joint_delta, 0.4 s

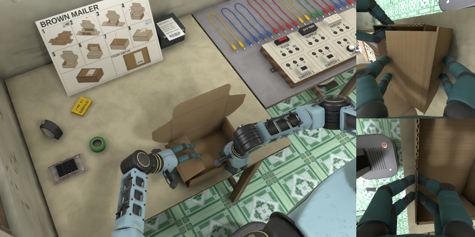R joints 49 15 -79 106 45 -98 86, 359 17 59, 11 0 -99, 99 -7 11, 0, tips 18 -6 130, 19 7 131, -19 6 130, -19 -6 130. L joints 41 56 -63 92 113 -59 -81, 443 151 72, -5 -74 -67, 4 67 -74, 93, tips 19 55 131, 19 -55 131, -19 -55 131, -19 55 131. Torso joints 758. Base. Camera 94 435 1098, 42 -30 -86, -53 -85 3

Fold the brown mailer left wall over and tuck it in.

R497500497492499508495500t500522487i500466475m500467476r500532476 L499498500496502499498489t500494501i500508501m500508501r500493501 B500500500
